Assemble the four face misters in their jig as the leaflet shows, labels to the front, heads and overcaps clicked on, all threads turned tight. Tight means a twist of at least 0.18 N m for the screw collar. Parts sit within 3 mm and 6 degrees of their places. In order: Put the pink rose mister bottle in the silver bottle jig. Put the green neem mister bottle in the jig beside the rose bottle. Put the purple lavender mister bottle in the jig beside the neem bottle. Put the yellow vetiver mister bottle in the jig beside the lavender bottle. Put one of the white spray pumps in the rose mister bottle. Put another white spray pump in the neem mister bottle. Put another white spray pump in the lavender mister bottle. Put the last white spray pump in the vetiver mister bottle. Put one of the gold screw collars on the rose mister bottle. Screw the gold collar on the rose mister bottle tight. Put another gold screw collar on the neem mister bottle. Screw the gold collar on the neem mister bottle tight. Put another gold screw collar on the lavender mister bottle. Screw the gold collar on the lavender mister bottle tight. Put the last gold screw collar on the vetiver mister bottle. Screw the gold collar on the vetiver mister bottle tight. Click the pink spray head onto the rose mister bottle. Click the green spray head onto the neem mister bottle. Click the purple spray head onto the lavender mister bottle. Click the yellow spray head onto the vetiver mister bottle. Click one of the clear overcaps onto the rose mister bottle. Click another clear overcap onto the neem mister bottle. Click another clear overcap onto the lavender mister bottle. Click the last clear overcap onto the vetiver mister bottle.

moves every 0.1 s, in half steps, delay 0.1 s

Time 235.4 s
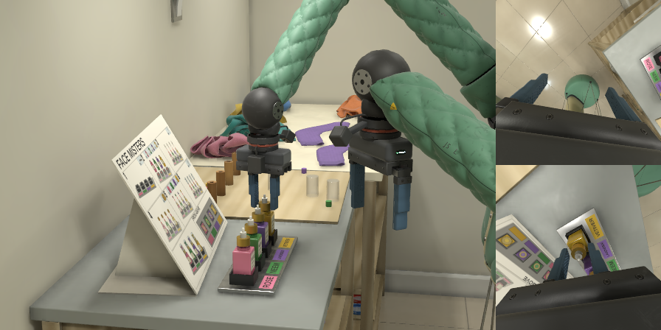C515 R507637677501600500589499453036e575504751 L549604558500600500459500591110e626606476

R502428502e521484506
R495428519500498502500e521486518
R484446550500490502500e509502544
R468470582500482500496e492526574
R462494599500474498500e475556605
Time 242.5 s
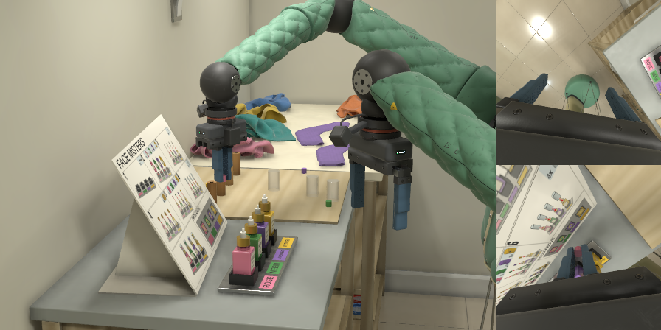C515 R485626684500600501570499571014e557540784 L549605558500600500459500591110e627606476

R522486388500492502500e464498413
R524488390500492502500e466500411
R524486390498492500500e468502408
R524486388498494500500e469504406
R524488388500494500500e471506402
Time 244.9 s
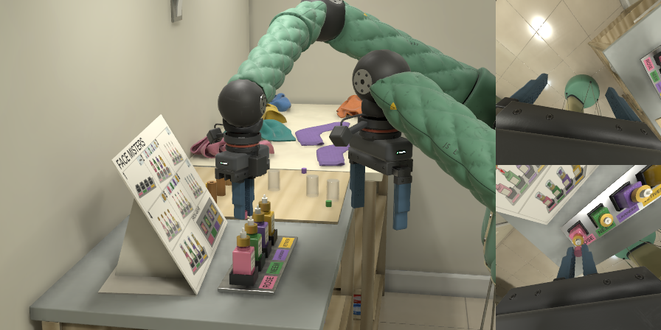C515 R496626622500600500559500580014e544541736 L549604558500600500459500591110e626606476

R502522500
R502522500e490518484
R504518503e490516486
R504514503e490518488
R502514502e490520488
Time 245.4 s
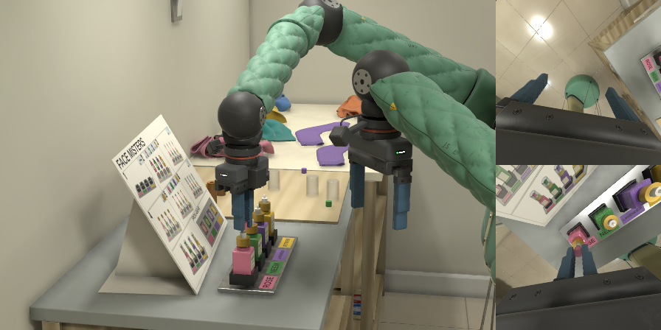C515 R496631622499600500559500580014e543542736 L549604558500600500459500591110e626605476

R502516502e490520486
R502516500e490518486
Re492516489
R504506503
R504500503
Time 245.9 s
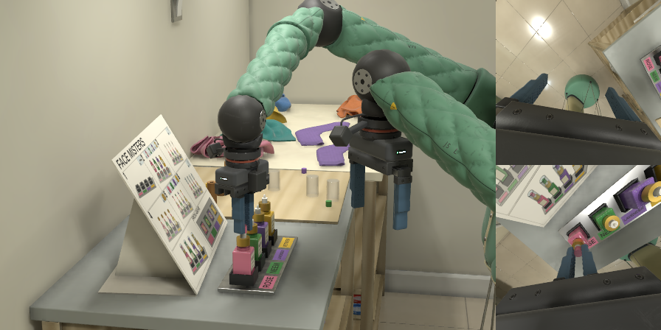C515 R496632622499600500559500580014e542543736 L549604558500600500459500591110e626605476

R502492500
R502488500
R504484503
hold
hold
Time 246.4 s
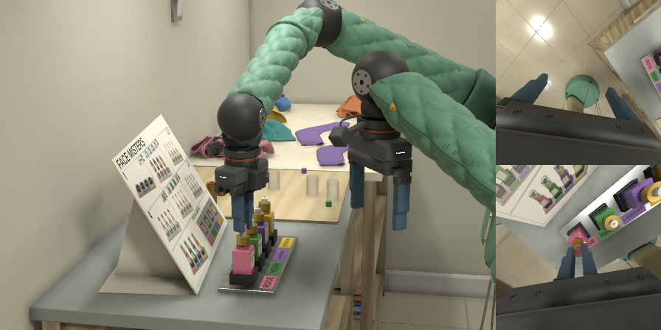C515 R496631622500600500559500581014e543542736 L549604558500600500459500591110e626605476

hold
hold
R502502500
R502506500500500500514
R502504502
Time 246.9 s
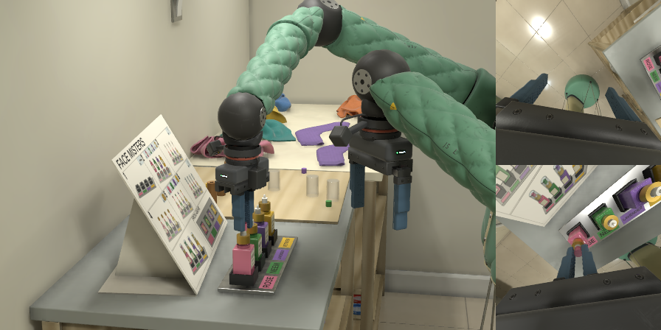C515 R496632622500600500559500581014e542543736 L549604558500600500459500591110e626605476

R502500502
hold
R504492501
R504468503e504494488
R505442507e509482495
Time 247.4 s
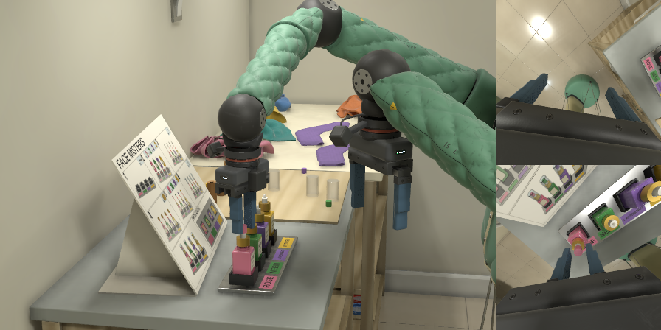C515 R496630622500600500559500581028e543542736 L549605558500600500459500591110e626606476

R517440535500502500500e514476525
R531456568498504500504e517476557
R539482594498506500500e520482578
R544498602500508500500e521488584
R547508607500510498500e522492587
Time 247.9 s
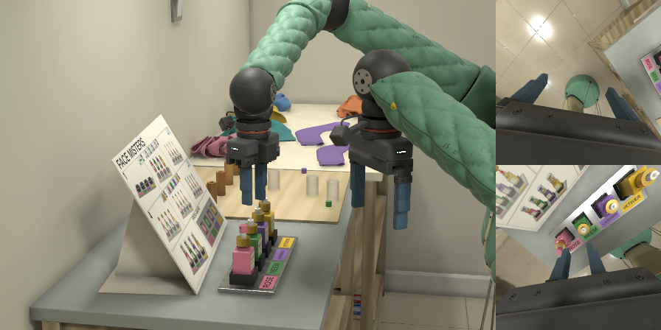C515 R503622639499600500562501578032e550534753 L549604558500600500459500591110e626606476

R549512609500510498500e526492589
R548512605500508500500
R548512605502508500500
R549514609502510498500e536500587
R547512607500510498500e539500585
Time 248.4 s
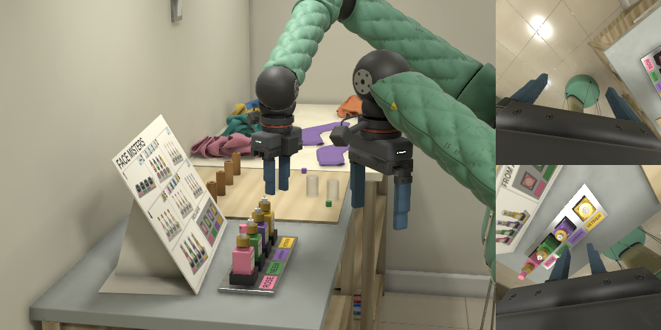C515 R515626667500600500569500573032e560531779 L549604558500600500459500591110e626606476

R547510607500510500500e544502588
R547512607500510500500e547506587
R547514607500510498500e549512585
R547512607500510498500e555514586
R548510605502508500500e557516584
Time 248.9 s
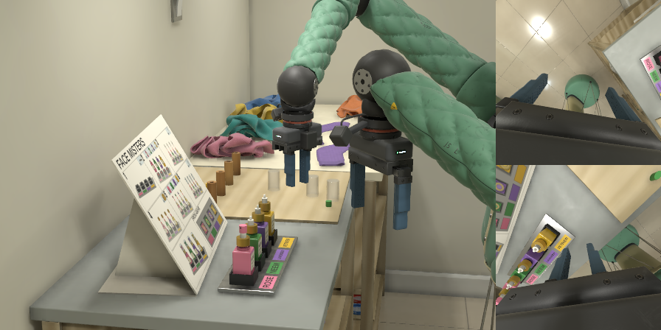C515 R528630694500600500575500566032e575532804 L549604558500600500459500591110e626606476

R547512607502510500500e563520587
R546510605500510500500e565522584
R547512609500510498500e575526587
R549514609500508498500e579532586
R546514603502508500500e578536580
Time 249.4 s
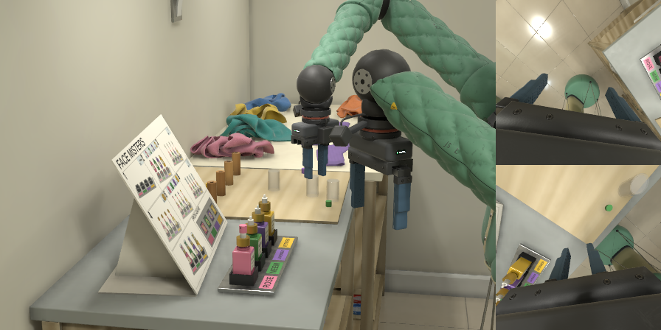C515 R540633722500600499580500560032e596538828 L549604558500600500459500591110e627606476

R541518594502508500500e572538570
R536524579502508500500
R526526555500506498500e531550544
R513526533500504498500e509556534
R508518515e495542517
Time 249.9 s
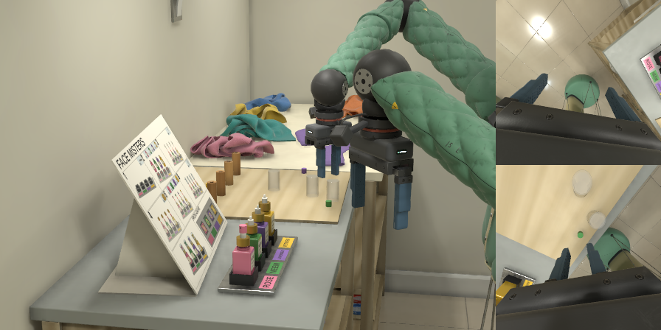C515 R547640739500600500584500555032e611550843 L549604558500600500459500591110e627606476

hold
hold
hold
R502498502
hold
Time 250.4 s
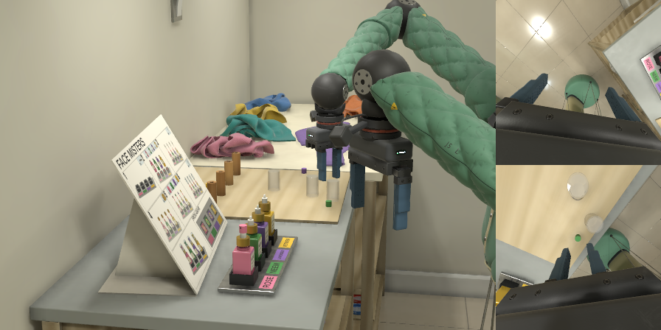C515 R548641740500600500584500555032e611552844 L549604558500600500459500591110e627606476

R499500504
hold
hold
hold
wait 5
R504514501
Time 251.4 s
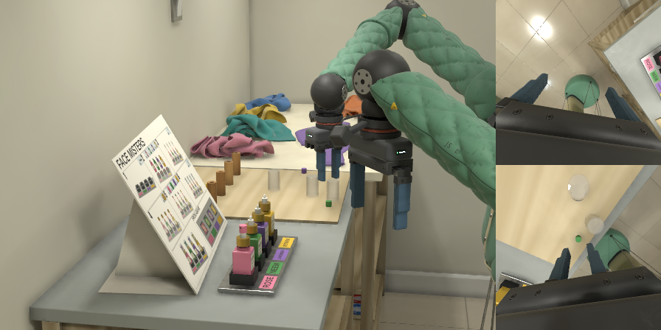C515 R547641740501600500584500555032e611552844 L549604558500600500459500591110e627606476

R504534499
R504552501
R502558500
R502556502e473540504
R502542502e478548509
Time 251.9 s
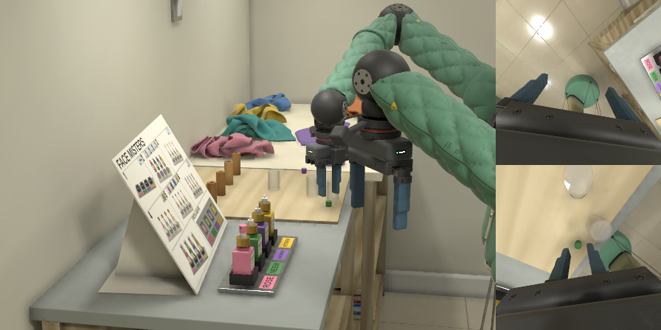C515 R548654740501600500584499555032e606558844 L549604558500600500459500591110e627606476

R504526503500500502500e487538508
R504514501
R502504500
hold
hold
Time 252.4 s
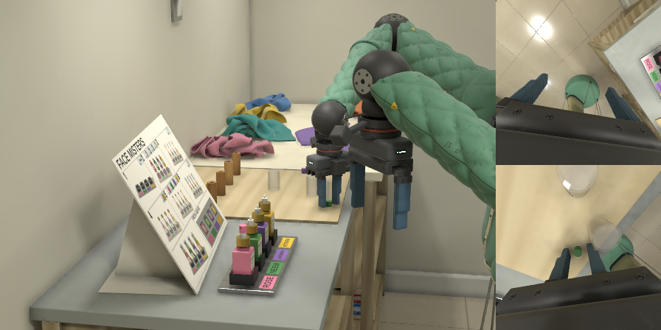C515 R548658739500600500584500555032e604563845 L549604558500600500459500591110e627606476

R502498502500500500468
hold
hold
hold
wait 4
R502484500
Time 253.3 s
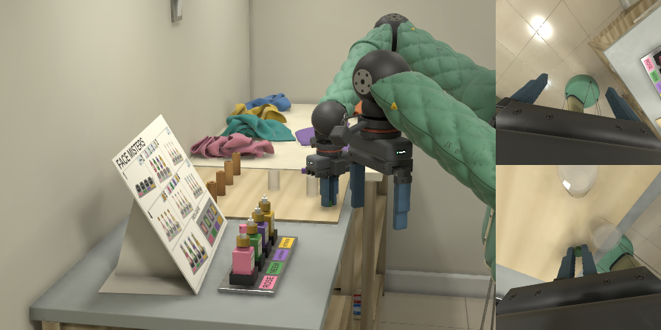C515 R548658740500600500584500555014e604563845 L549604558500600500459500591110e627606476

R501468496
R490450474
R476442447500496500500
R464448423500492500500e425452435
R458460410500492500500e413454423
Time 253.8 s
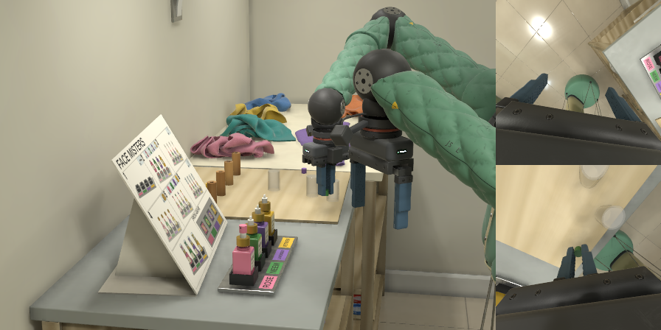C515 R543647730500600500582500557014e597556838 L549604558500600500459500591110e627606476

R455466403500490500500e410462416
R455468402498490500500e415472415
R457468404498490502500e419476414
R455468402498490502500e421478410
R457470402500490502500e426482409
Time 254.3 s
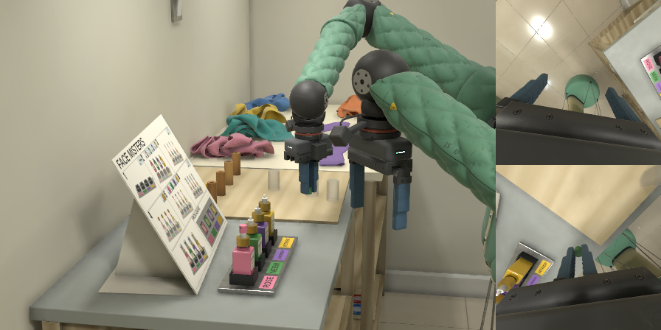C515 R531639704500600500577499564014e576546816 L549604558500600500459500591110e627606476

R457470404500490502500e432488410
R455468402498488500500e434490408
R455468403498488500500
R455470403500490502500
R455470403500490502500e445498404
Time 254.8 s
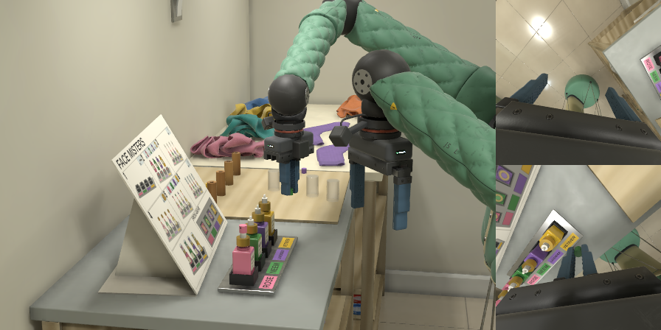C515 R518631679500600501570499571014e560543793 L549604558500600500459500591110e626606476

R457468404500490502500e449498403
R457468404498490500500e453502403
R455468403498490502500e456506400
R457472406500490502500e460510400
R460478412500490502500e463514405
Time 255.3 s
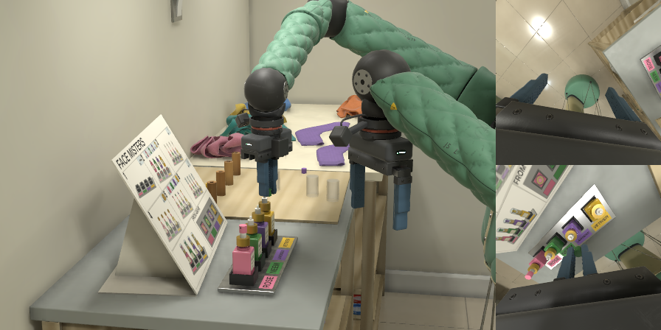C515 R506624653500600500564499577014e549542769 L549604558500600500459500591110e626606476

R466488424500492500500e467516414
R476504447498494500500
R487512467498496502500
R496510487
R500502498
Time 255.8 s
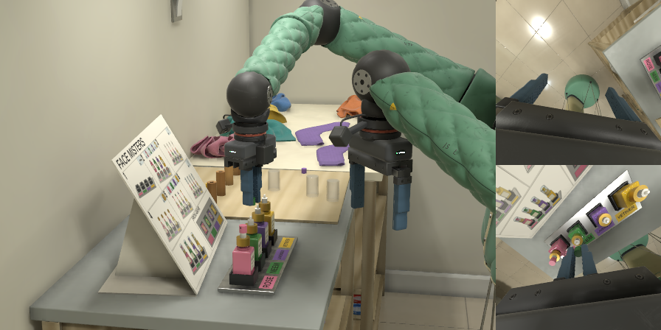C515 R500625640500600500560500580014e544545757 L549604558500600500459500591110e626606476

hold
hold
hold
hold
hold
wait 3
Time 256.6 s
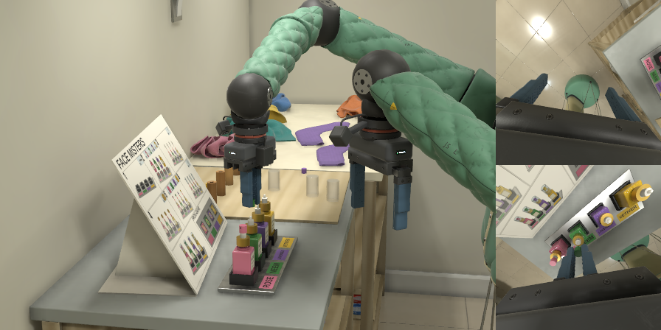C515 R500625640500600500560500580014e544545757 L549604558500600500459500591110e626606476

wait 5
R502504502
R502512502
R502520502
R502522502
R502520502
R504516501
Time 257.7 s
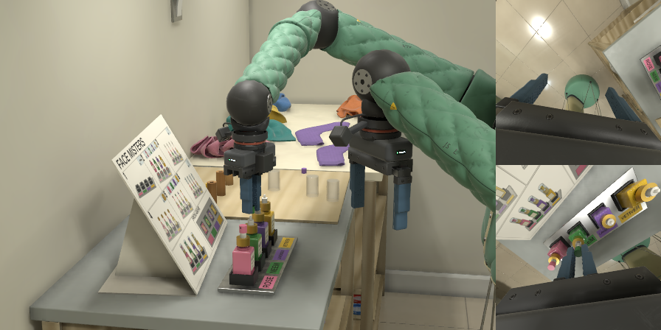C515 R499630640500600500560500580014e543548757 L549604558500600500459500591110e626606476

R504514501
R504514501
R502514502
R502514502
R504510501
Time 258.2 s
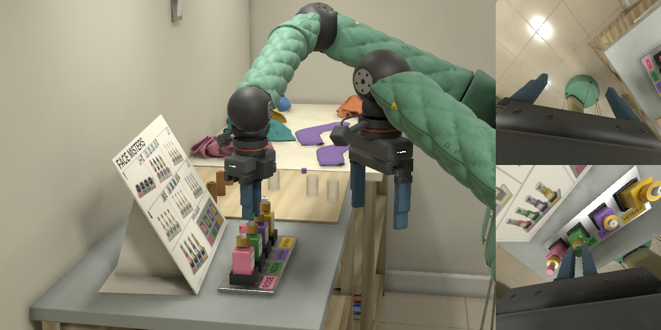C515 R499632640500600500560500580014e542549757 L549604558500600500459500591110e626606476

R504506501
R504498501e496502487
R504492503
R504486501
R504484501
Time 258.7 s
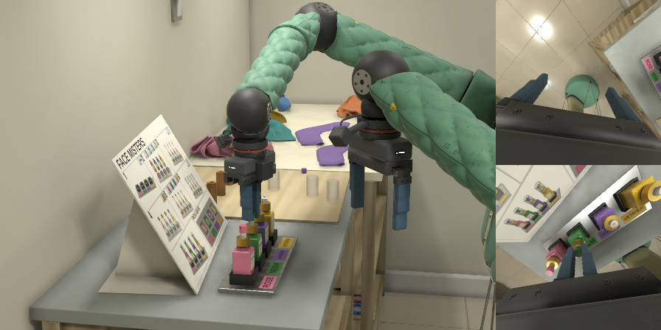C515 R499632640500600500560500580014e543548757 L549605558500600500459500591110e626606476

R504486503
hold
R502496502
hold
hold
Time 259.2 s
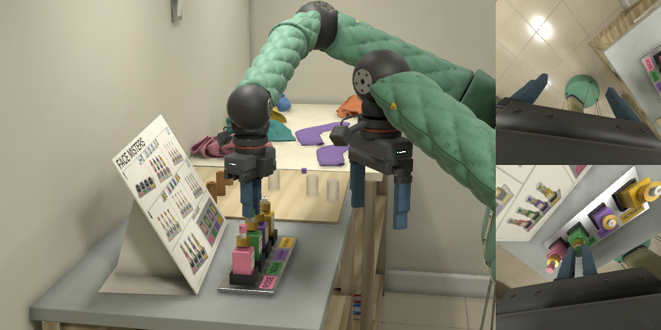C515 R499631640500600500560500580014e543547757 L549604558500600500459500591110e626605476

hold
R502500500
R502506500500500500514
hold
R504500503
hold
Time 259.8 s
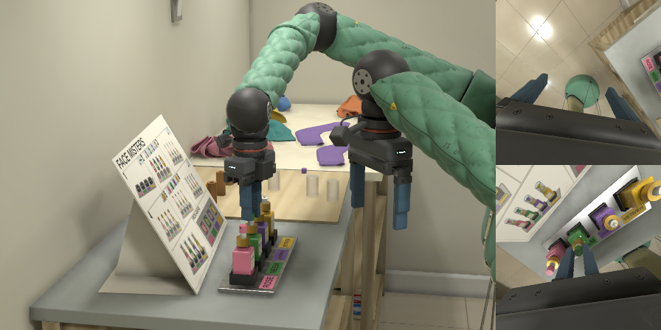C515 R499632640500600500560500580028e543548756 L549604558500600500459500591110e626605476

R502492502
R502468502
R503444507
R509442534e517478521
R515454567500500500504e524478551
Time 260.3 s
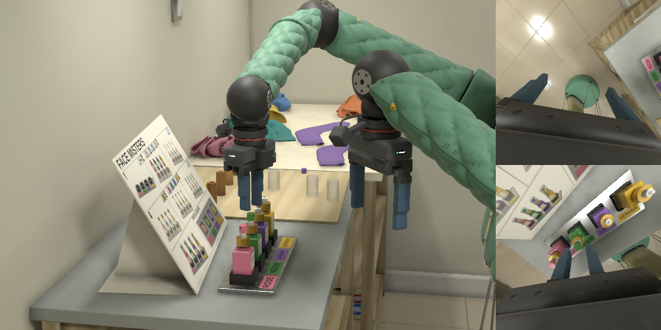C515 R500624643500600500560500580028e545544759 L549605558500600500459500591110e626606476

R521474597
R525492609
R524506613e528510590
R525508609e533510586
R525506607e536512587
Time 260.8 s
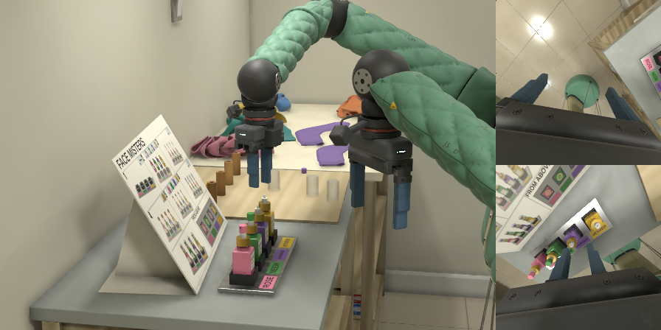C515 R506622669500600500560500580032e555543784 L549604558500600500459500591110e626606476

R525508609e538516587
R524506611e543516586
R524508613e547518587
R524508611e549522583
R525506607e550522579
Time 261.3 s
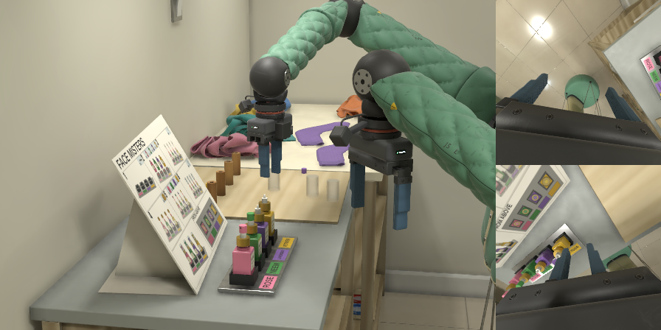C515 R512625697500600500560500580032e569546808 L549604558500600500459500591110e626606476

R525506609e554524578
R524506611e560526579
R524508611e563530575
R525508609e565530571
R525508609e568532568
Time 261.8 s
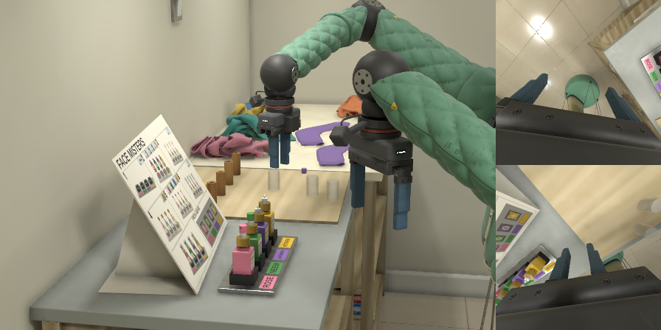C515 R518627726500600500560500580032e587553830 L549604558500600500459500591110e627606476

R525508609e570534566
R524506611e573536563
R524508611e576534559
R525508609
R525508609
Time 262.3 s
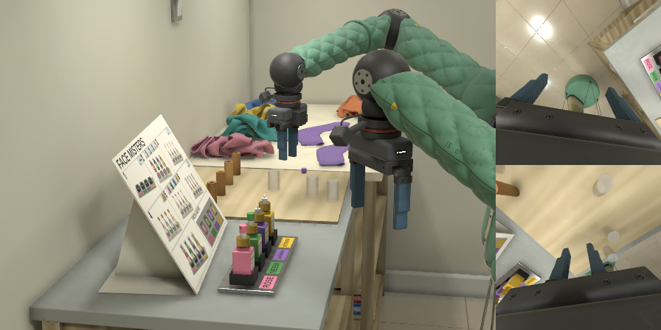C515 R524630754500600500560500580032e609562847 L549604558500600500459500591110e627606476

R522508611
R522508611e576538541
R524508611e577536537
R525506607e574538532
R525506607e570540528
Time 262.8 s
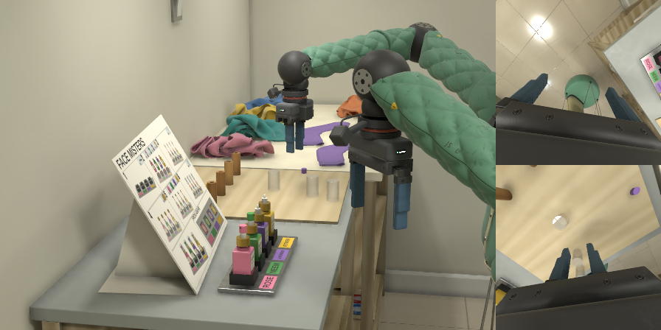C515 R530632782500600500560500580032e631573858 L549604558500600500459500591110e627606476

R523508607e565542523
R522510611e566542521
R523512607e564542519
R521514595e551534512
R519520580
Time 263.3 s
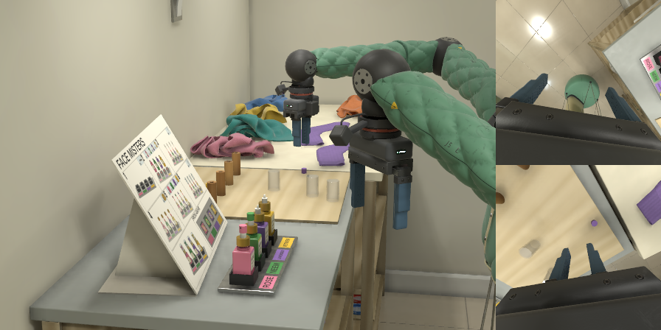C515 R536635809500600499560500580032e650584864 L549604558500600500459500591110e627606476

R513524555
R507524530
R504514513
hold
hold
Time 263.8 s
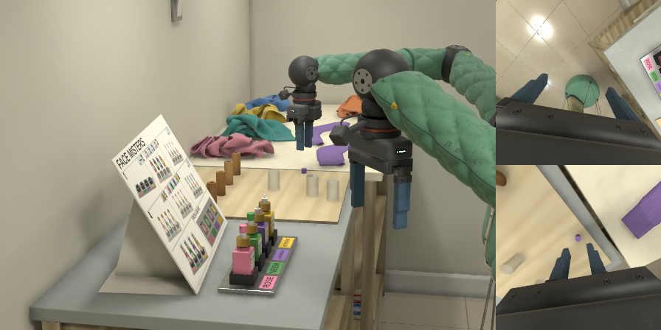C515 R538641818500600500560500580032e655589865 L549604558500600500459500591110e627606476

hold
hold
hold
R500498498
hold
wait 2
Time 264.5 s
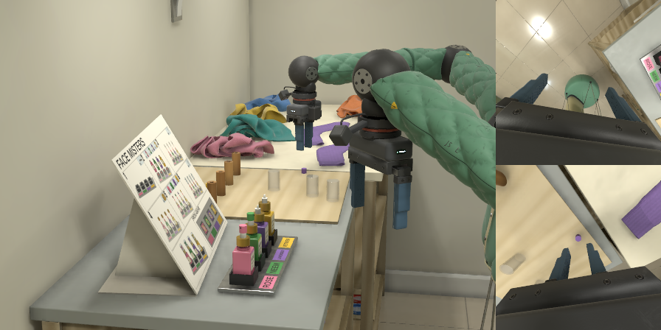C515 R537640817500600500560500580032e654589865 L549604558500600500459500591110e627606476

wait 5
R502514500
R500534500
R502552500
R502562500
R502556500
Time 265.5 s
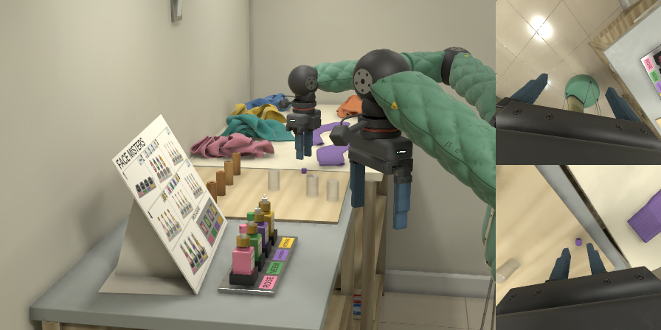C515 R537650818500600500560500580032e654591865 L549604558500600500459500591110e627606476

R502544498e488498498
R502526498e490494498
R502512500e490498498
R502506500
hold
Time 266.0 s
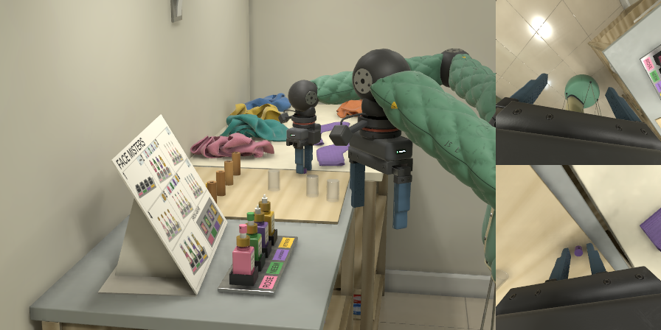C515 R537658817500600500560500580032e654591865 L549604558500600500459500591110e627606476

hold
R502496500500500500468
hold
hold
hold
hold
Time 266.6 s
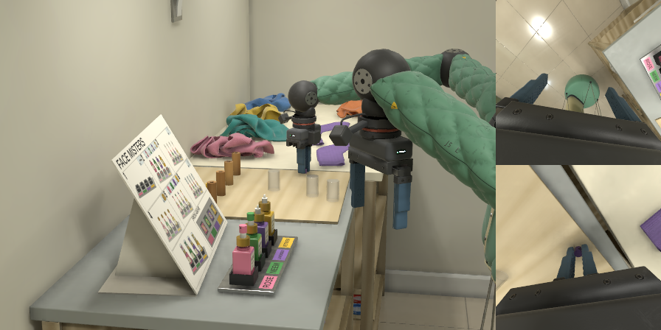C515 R537658818500600500560500580014e654591865 L549604558500600500459500591110e627606476

hold
R502482498
R501466494
R495452469
R490448438
R482456410e437456488
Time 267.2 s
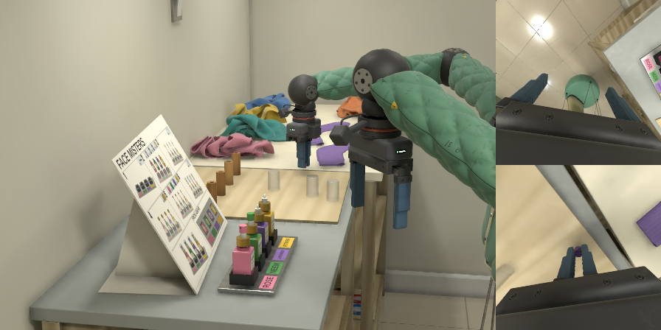C515 R536651813500600500560500580014e650588864 L550604558500600500459500591110e627606476

R479466395e426452484
R480474389e416454478
R480476387e413454474
R480476387e410452469
R480476389e410454465
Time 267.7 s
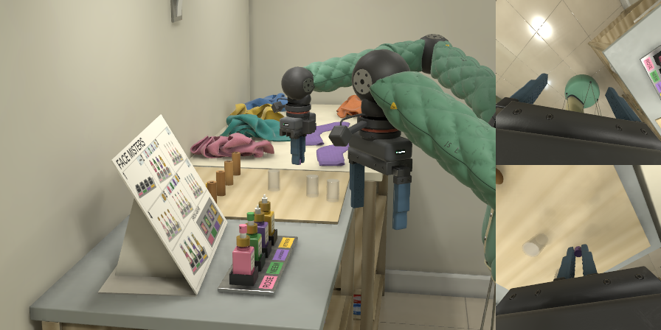C515 R530643786500600501560499580014e630576859 L549604558500600500459500591110e627606476

R480478389e409456461
R478478387e404456454
R478478387e403456448
R479478391e408460444
R480478389e408462440
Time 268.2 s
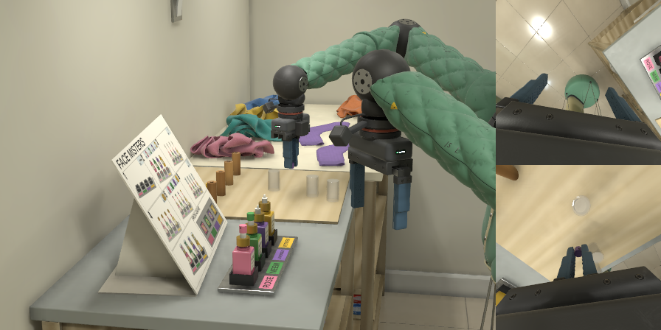C515 R524638757500600501560499580014e607564847 L549604558500600500459500591110e627606476

R480476389e407464434
R480476389e408464428
R479476391e413466425
R480478389e416470421
R479478391e420472418
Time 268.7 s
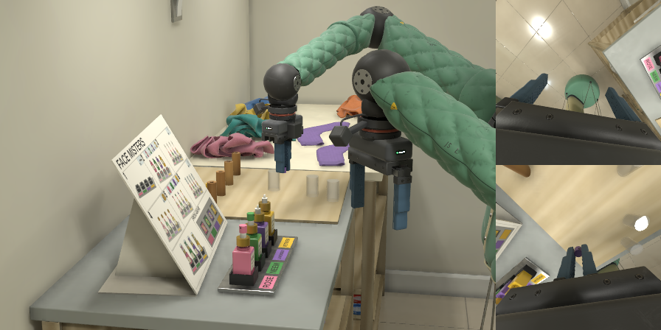C515 R518632728501600501560499580014e585554829 L549604558500600500459500591110e627606476

R479478391e423474414
R481476392e425478413
R481476392e428480409
R479478391e432482406
R479478391e437486405
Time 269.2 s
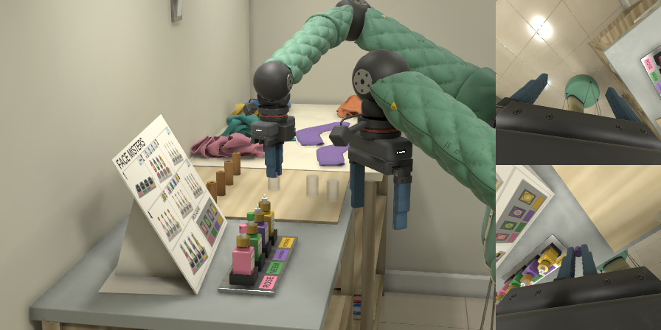C515 R512627698501600501560499580014e567547806 L549604558500600500459500591110e627606476

R479478391e439488401
R480476389e442488397
R479480391e446492396
R481486404
R485496417
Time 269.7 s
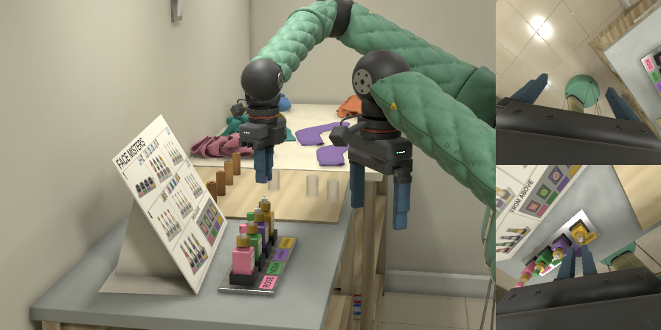C515 R505622670501600501560499580014e554543782 L549605558500600500459500591110e627606476

R491508442
R496516465
R498510486
hold
hold
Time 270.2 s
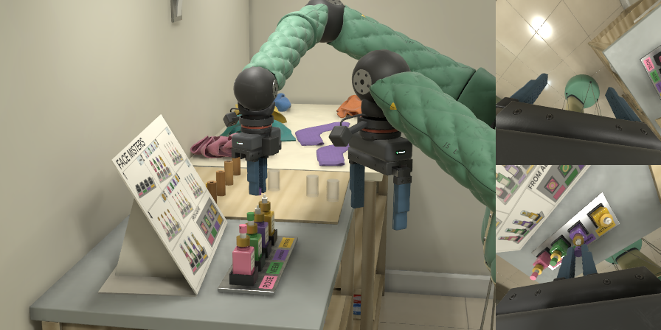C515 R503625658500600500560500580014e549545774 L549604558500600500459500591110e626605476

R504498503
hold
R502498502
hold
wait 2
R503496505
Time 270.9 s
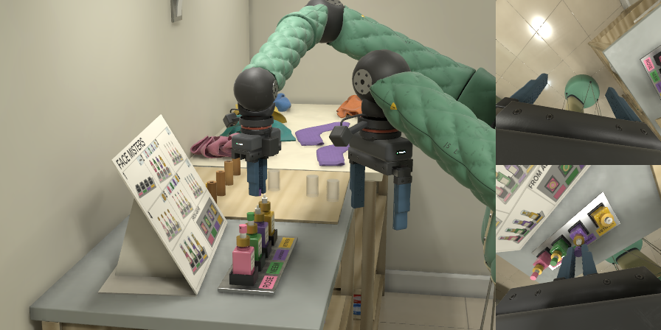C515 R503625658500600500560500580014e549545774 L549604558500600500459500591110e626605476

hold
hold
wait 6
R502506502
R504516503e492508489
R504522501
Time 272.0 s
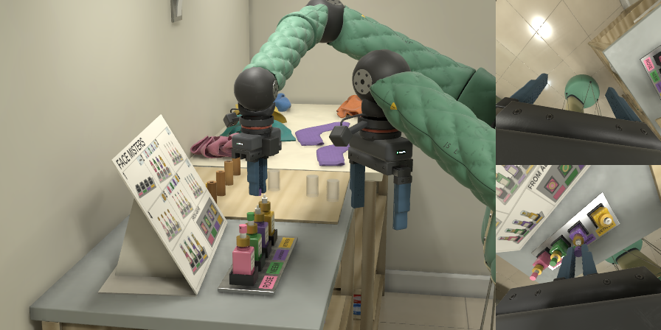C515 R503626659500600500560500580014e549546774 L549604558500600500459500591110e626605476

R504522501
R502520500
R502518502
R502514502
R504516503
